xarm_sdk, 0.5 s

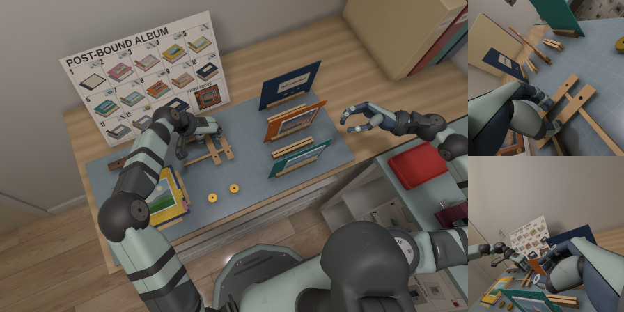R 380 -305 219, -1 99 -16, 100 1 1, 18, tips 13 24 104, 18 54 105, 3 55 106, -10 55 102. L 553 19 61, -1 -1 -100, 0 100 -1, 26, tips 12 -20 104, 20 -58 105, 6 -59 106, -8 -34 55. Base. Camera 154 119 952, 33 -15 -93, -40 -92 1
right.set_servo_cartesian([379.5, -305.3, 219.1, 176.6, -80.8, 94.0])
right.set_gripper_position(185)
right.move_thumb(12.8, 24.4, 104.4)
right.move_index(17.8, 54.4, 105.1)
right.move_middle(3.2, 54.7, 105.5)
right.move_ring(-10.2, 54.6, 101.8)
left.set_servo_cartesian([552.8, 19.0, 61.2, -179.4, -0.4, -179.8])
left.set_gripper_position(270)
left.move_thumb(12.4, -20.5, 104.4)
left.move_index(20.0, -58.4, 105.1)
left.move_middle(5.8, -59.0, 105.7)
left.move_ring(-8.4, -33.8, 55.4)
base.move(0.0, 0.0, 0.0)

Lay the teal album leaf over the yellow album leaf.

right.set_servo_cartesian([379.1, -315.2, 115.1, 171.2, -80.6, 99.6])
right.set_gripper_position(193)
right.move_thumb(12.9, 24.7, 104.0)
right.move_middle(3.1, 55.5, 105.0)
left.set_servo_cartesian([552.2, 19.8, 57.0, -179.5, -0.6, -179.9])
left.set_gripper_position(269)
left.move_thumb(12.5, -21.0, 104.4)
left.move_index(20.0, -58.1, 105.0)
left.move_middle(5.7, -58.6, 105.7)
left.move_ring(-8.4, -33.8, 54.9)
base.move(-0.1, 0.2, 0.0)
